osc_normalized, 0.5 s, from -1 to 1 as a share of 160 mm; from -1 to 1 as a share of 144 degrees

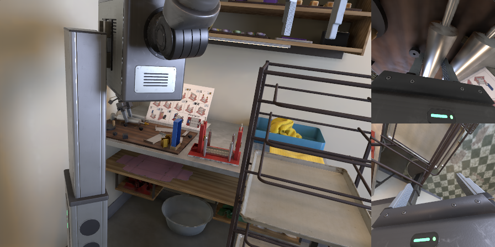R 300 -414 1450, 0 0 -100, 0 -100 0, 110. L 243 736 863, 24 -24 -94, 72 69 0, 43. Base. Camera -226 -862 1423, 46 83 -32, 89 -45 10

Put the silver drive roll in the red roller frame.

[0.000, 0.002, 0.001, 0.000, 0.000, 0.000, -1.00, 0.140, -0.231, 0.432, -0.001, 0.000, 0.003, 0.39, 0.000, 0.000, 0.000]
